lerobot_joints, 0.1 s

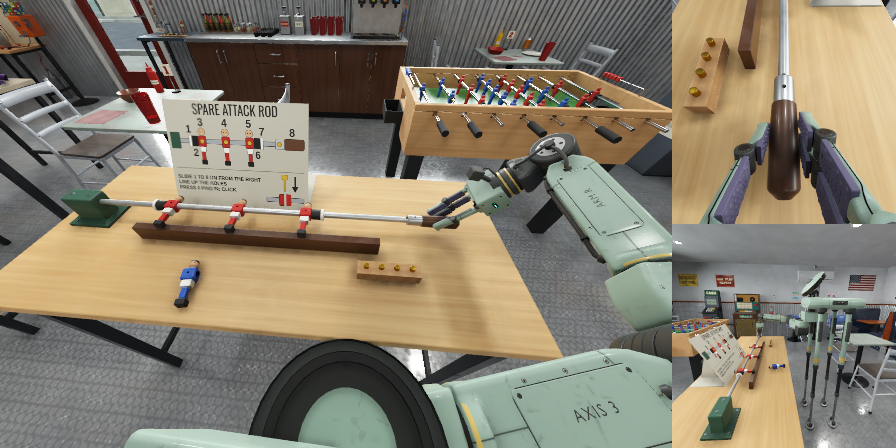R joints 82 97 -86 83 -43 93 -87, 665 -218 73, -1 65 -76, 100 1 -1, 31. Torso joints 605. Base. Camera 235 8 493, 67 7 -74, 10 -99 0
{"j1.pos": 82.2, "j2.pos": 96.7, "j3.pos": -86.4, "j4.pos": 82.7, "j5.pos": -42.8, "j6.pos": 93.5, "j7.pos": -86.8, "grip.pos": 26, "t1.pos": 604.7, "forward.pos": 0.0, "left.pos": 0.0, "turn_left.pos": 0.0}

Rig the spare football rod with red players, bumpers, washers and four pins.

{"j1.pos": 82.6, "j2.pos": 96.9, "j3.pos": -86.5, "j4.pos": 86.2, "j5.pos": -42.3, "j6.pos": 91.0, "j7.pos": -84.7, "grip.pos": 15, "t1.pos": 605.4, "forward.pos": 0.0, "left.pos": 0.1, "turn_left.pos": 0.0}
